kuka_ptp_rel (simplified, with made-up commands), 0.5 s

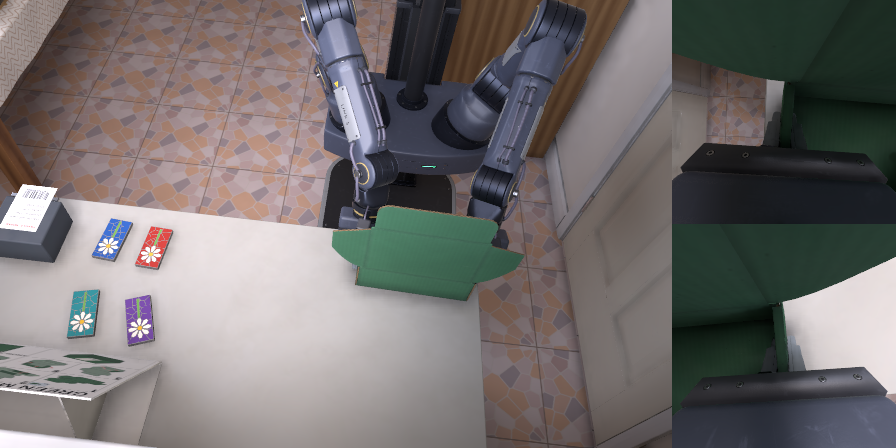R joints -22 37 -6 96 -41 36 46, 562 -99 782, 40 -1 -91, -2 -100 1, 10. L joints -29 37 -21 96 -22 30 26, 569 130 783, 41 0 -91, -2 -100 -1, 10. Torso joints 338. Base. Camera 1166 -135 1790, -57 -2 -82, -12 99 5

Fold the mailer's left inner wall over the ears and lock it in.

R: PTP_REL {A1 10.23, A2 0.80, A3 4.15, A4 -8.30, A5 4.79, A6 3.49, A7 -14.30}
R: GRIP(0.0)
L: PTP_REL {A1 -2.44, A2 7.19, A3 1.57, A4 -12.02, A5 2.29, A6 6.71, A7 2.94}
L: GRIP(0.0)
SET_torso({t1 1.1})
